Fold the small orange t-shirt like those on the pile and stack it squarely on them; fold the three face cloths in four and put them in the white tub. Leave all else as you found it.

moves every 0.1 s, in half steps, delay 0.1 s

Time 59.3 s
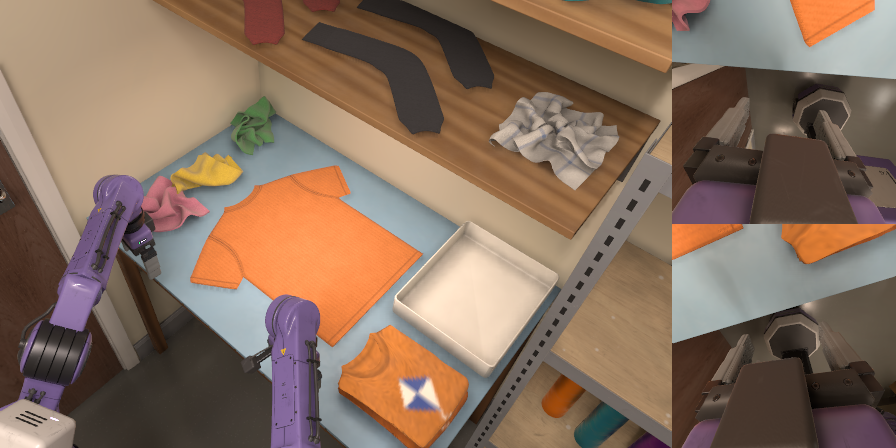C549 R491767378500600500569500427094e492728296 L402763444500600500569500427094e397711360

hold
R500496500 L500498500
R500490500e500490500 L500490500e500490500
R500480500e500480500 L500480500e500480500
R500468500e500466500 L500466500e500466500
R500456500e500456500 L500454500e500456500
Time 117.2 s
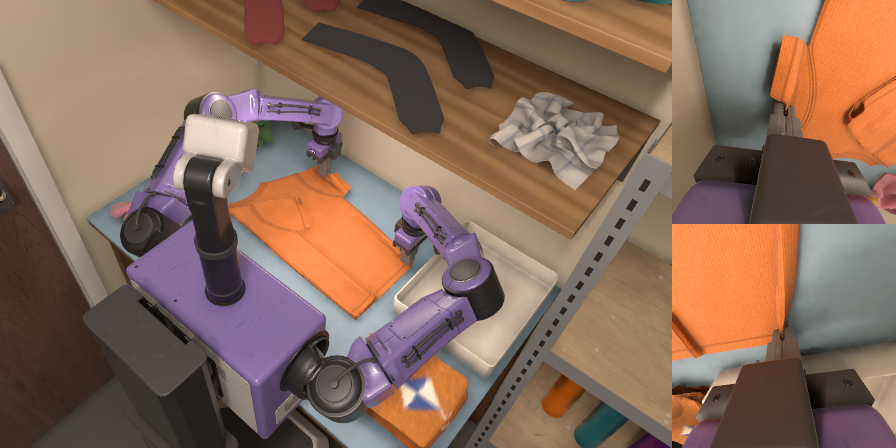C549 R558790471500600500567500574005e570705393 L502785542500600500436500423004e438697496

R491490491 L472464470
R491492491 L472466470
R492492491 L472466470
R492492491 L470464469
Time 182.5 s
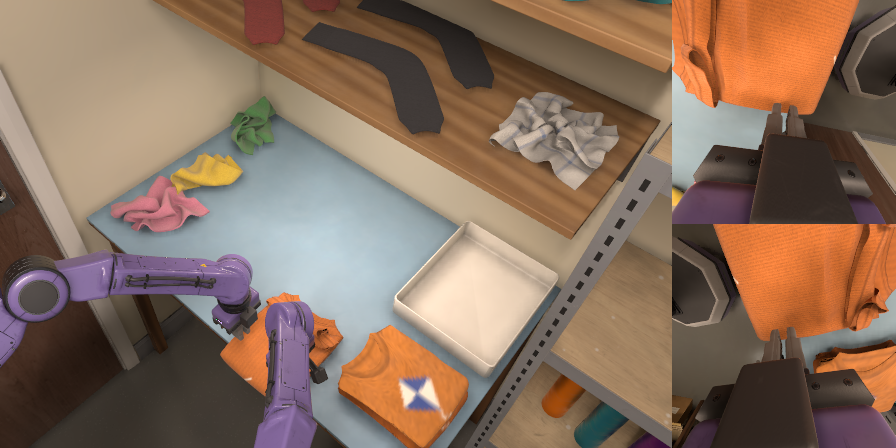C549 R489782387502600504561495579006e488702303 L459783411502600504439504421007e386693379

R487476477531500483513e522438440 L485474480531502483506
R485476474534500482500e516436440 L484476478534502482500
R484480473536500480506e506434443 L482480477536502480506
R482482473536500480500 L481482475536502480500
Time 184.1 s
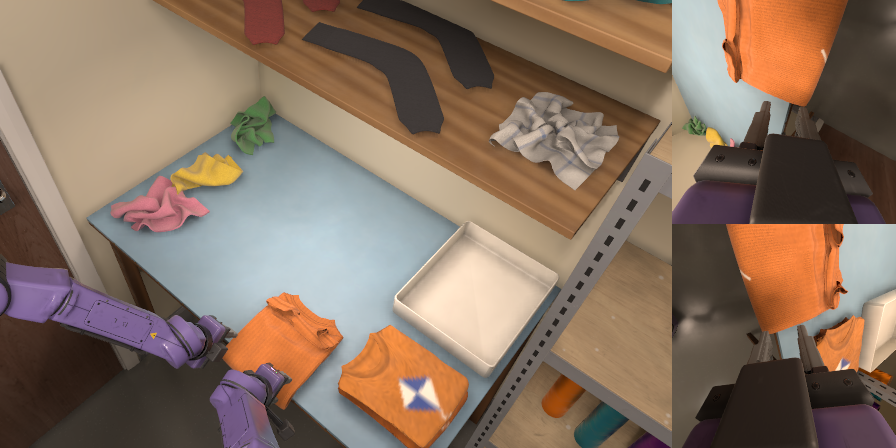C549 R483777376527583549553445564045e484677287 L452777402526583549447555435045e380671363

R477510461532496479507 L476510465532496479507e537486428
R478514465534494480500 L476514465532496479500e535502457
R477518473535494478507 L481520468533496477507e534516486
R481520481537494479500 L485524474534496475500e538532506
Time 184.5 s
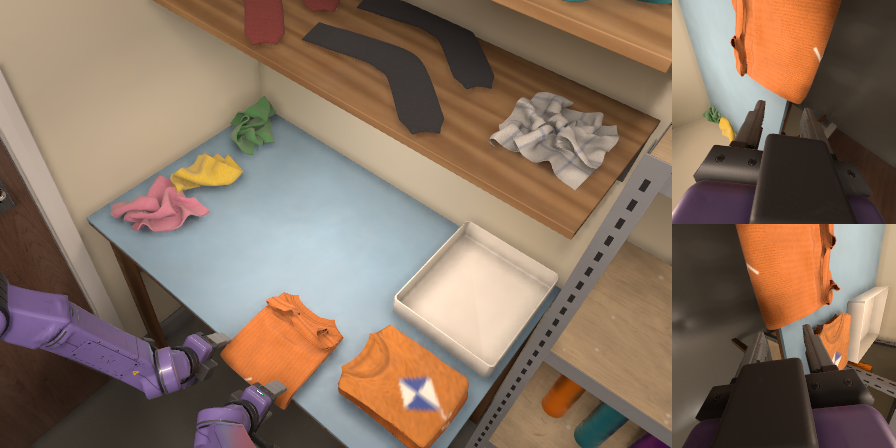C549 R480779370534570562544429555059e487679286 L448778396533570563455571446059e385670355

R485526487535496478508 L492528480532496475508e544546519
R493536496532496481500 L501538492529498476500e549560531
R501544504527498484503 L508544503523500480503e548570539
R503544509519498487500 L510544508518500485500e538566538
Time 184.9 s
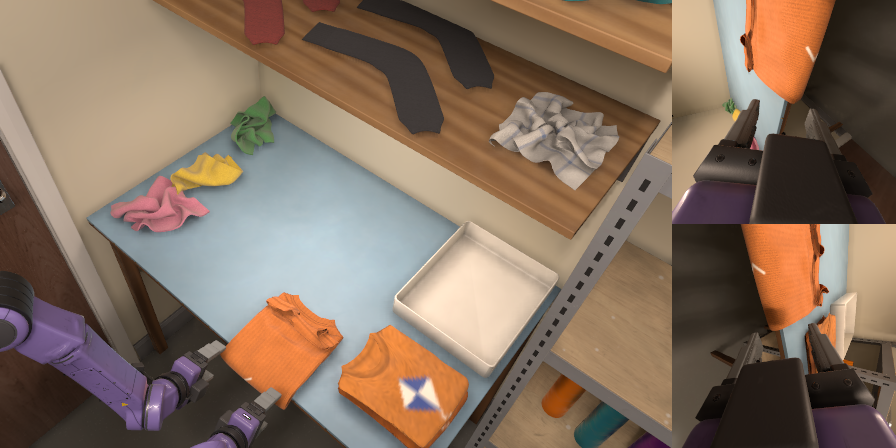C549 R478783368540554574535416542070e491689291 L447783394539554575465584458070e392679359

R504536512514500490500 L508536509512500489500e525552532
R502522507 L504522506
R501510503503500497500 L501510503
hold
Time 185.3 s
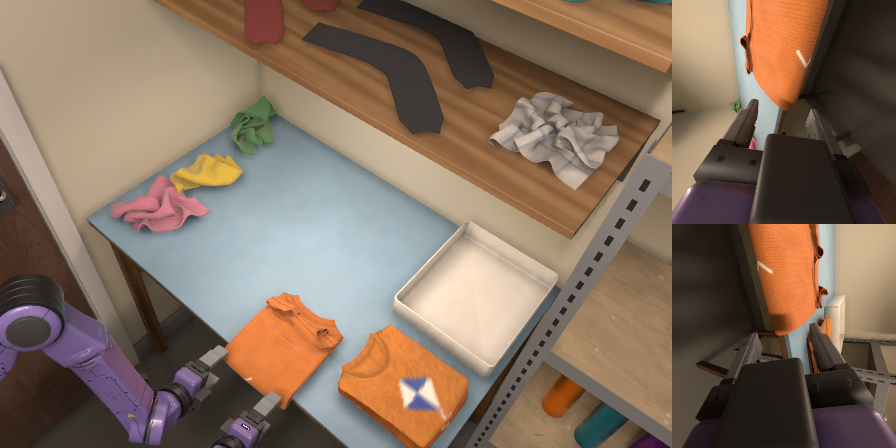C549 R479789370542546578530412536070e492695295 L448789395542546578470588464070e396685363

hold
hold
R501502503 L501504503e498506512
R504506506500500500505 L503506505500500500505e495510521
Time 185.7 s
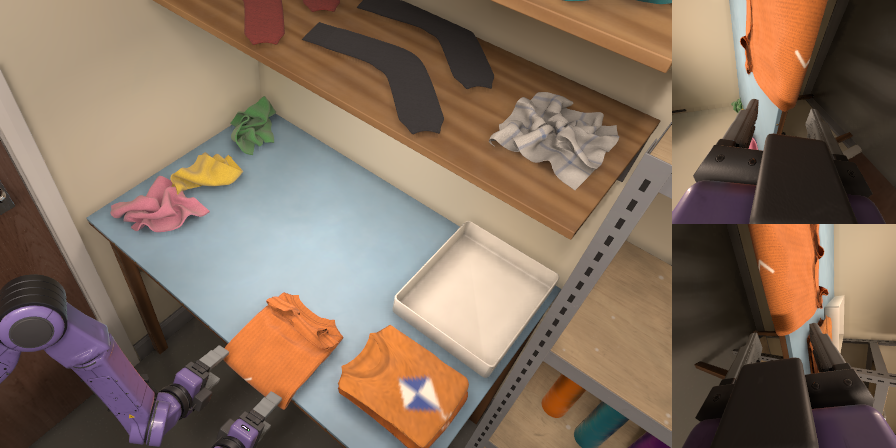C549 R479789370542546578530412536070e492695295 L449789395542546578470588464070e396686363

R508512513 L508512513
R514518522500500500507 L513518519500500500503
R518518529 L518518527
R522514535500500500496 L522514535500500500496
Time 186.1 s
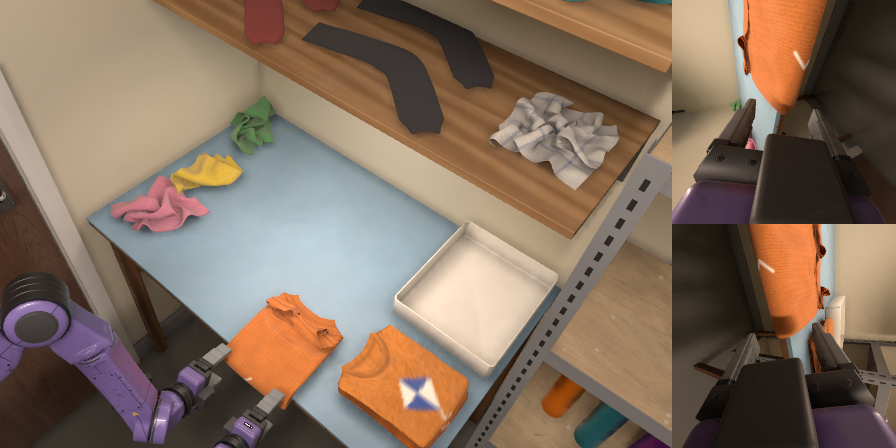C549 R481791373542546578530412536077e492697297 L450791398542546578470588464077e396689366

R526508542 L526508542
R528502547500500500492 L528502547500500500489
R526500542 L528500543
R520500534 L520500534
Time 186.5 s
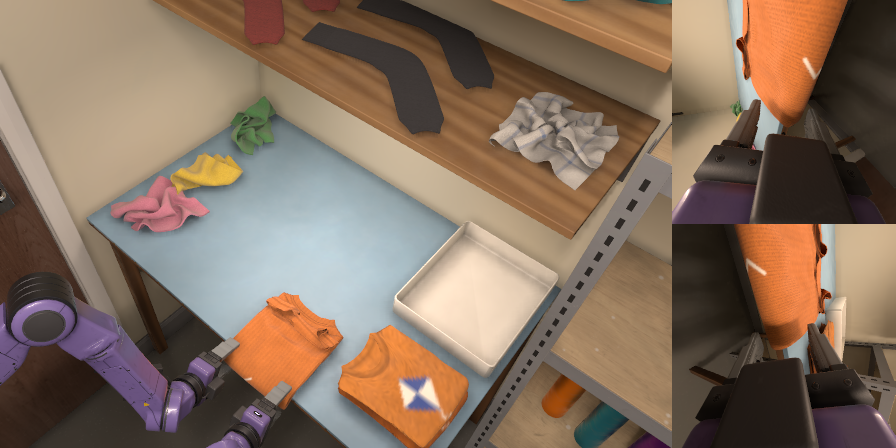C549 R485792380542546578530412536065e491698298 L455792405542546578470588464064e396691368

R512500521 L512498521
R507498511 L507498511
hold
R502498501500500500474 L502500501500500500474
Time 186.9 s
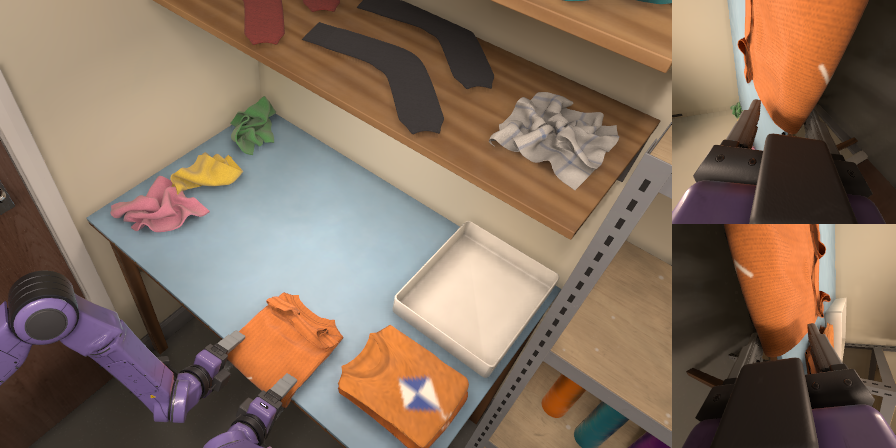C549 R486792382542546578530412536065e491699299 L456792407542546578470588464064e396692369

L500500500
hold
hold
hold
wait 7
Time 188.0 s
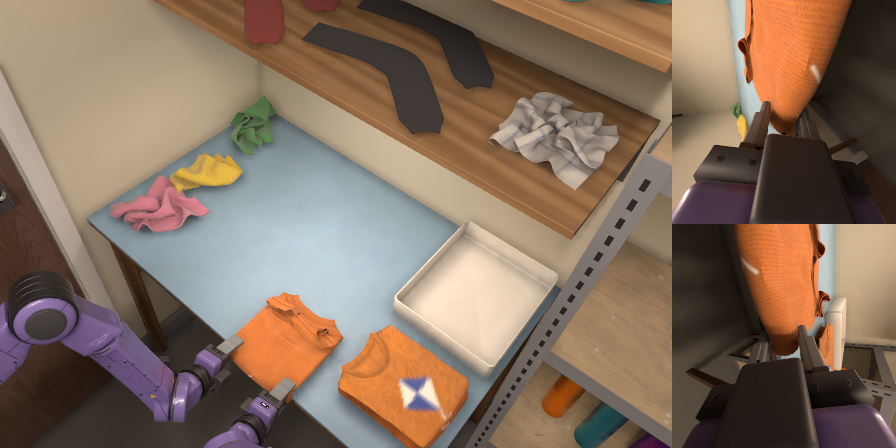C549 R486792382542546578530412536039e491699299 L456792407542546578470588464038e396692369

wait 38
R500500500500500500490 L500500500500500500490
L500500500500500500490
hold
hold
hold
hold
R500500500500500500490 L501498503500500500490
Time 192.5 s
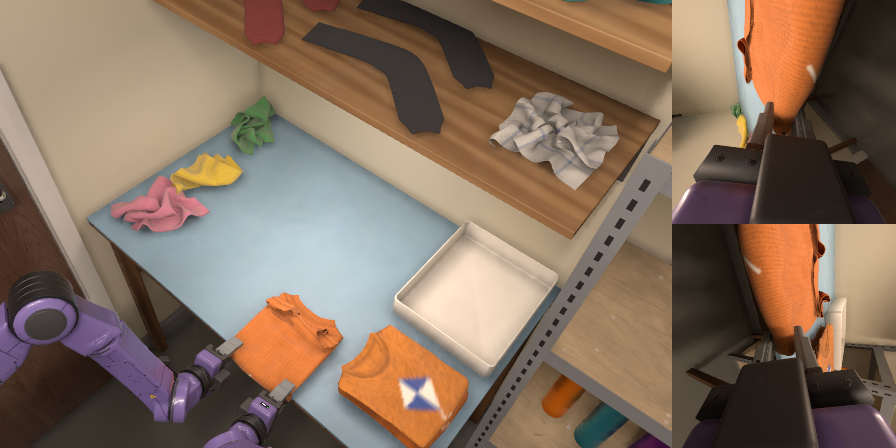C549 R486792382542546578530412536029e491699299 L456792407542546578470588464029e396692369

hold
hold
L503500503
R500500500500500500490 L501500503501500498490
